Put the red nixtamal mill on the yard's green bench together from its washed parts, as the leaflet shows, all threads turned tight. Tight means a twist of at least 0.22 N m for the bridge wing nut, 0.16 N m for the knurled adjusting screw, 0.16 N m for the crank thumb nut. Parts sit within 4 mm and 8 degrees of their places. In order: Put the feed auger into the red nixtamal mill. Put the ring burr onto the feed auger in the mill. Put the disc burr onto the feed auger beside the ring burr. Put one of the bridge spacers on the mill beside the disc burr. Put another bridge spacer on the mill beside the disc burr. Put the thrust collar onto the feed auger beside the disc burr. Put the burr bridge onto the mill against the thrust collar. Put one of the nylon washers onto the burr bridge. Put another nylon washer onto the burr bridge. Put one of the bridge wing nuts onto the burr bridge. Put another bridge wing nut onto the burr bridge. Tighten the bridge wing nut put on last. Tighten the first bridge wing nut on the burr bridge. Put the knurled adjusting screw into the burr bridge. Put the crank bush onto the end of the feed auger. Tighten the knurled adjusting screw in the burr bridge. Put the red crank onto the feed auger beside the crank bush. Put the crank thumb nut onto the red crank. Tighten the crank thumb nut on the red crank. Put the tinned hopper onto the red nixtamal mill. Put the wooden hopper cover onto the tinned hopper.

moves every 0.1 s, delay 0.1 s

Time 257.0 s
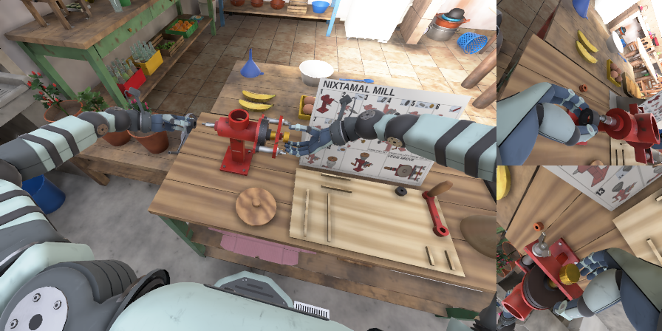C555 R531603357403500523501600503058t513503604i517574606m503574605r489575602e597547280 L454607370597500477482436426021t514479605i520445605m505446606r491464546e388568293

R505485518i500501500
R501483497
R498490484i500501500
R496497479r499493501
R495498476r498492501
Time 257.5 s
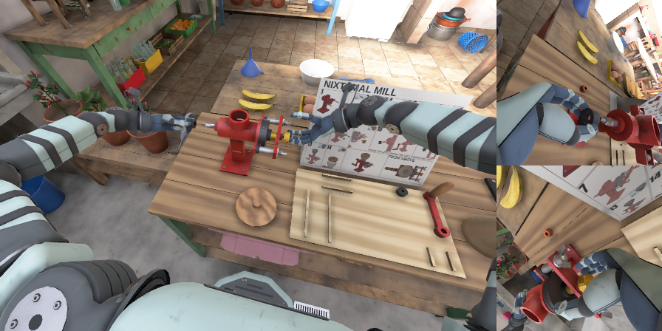C555 R531599358403500524501600504061t513503604i517575606m505579605r491585601e597545278 L454607370597500477482435426021t514479605i520445605m505446606r491464546e387568291

R494497474r498491501 Lt501482495
R494495475m498491500r499490500
R495500480m498488500r500496500
R498509491i497489501m499492500r500500501
R503514511i499488501m500499500r500502500
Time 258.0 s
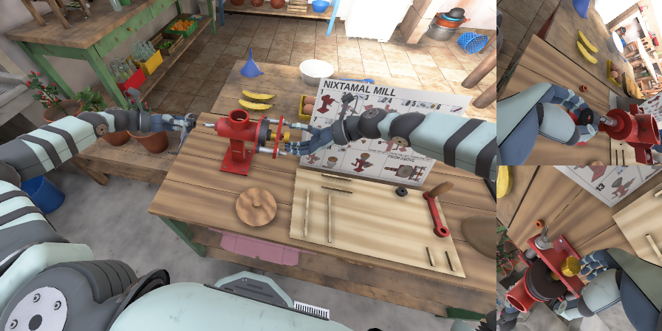C555 R529601350403500523501600504060t513503604i517579605m503573605r489574602e600544276 L454606370597500477482436425021t514479605i520445605m505446606r491464546e388568292

R509509536i500493500m500502500r500502500
R510496538500500500500i500499500
R505485518i500502500m500502500
R500482498
R498490485i501502500
